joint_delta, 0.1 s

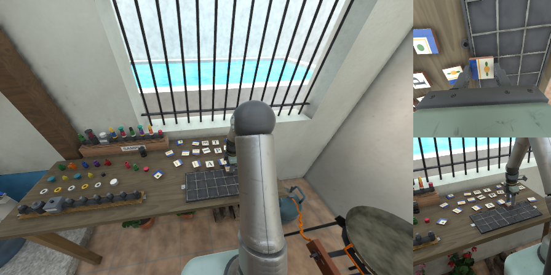R joints 2 34 -9 108 8 39 76, 528 -78 45, 0 0 -100, -100 3 0, 49. Torso joints 500. Camera 17 138 703, 77 -11 -63, -14 -99 0

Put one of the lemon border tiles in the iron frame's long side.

R491497507524501478496489
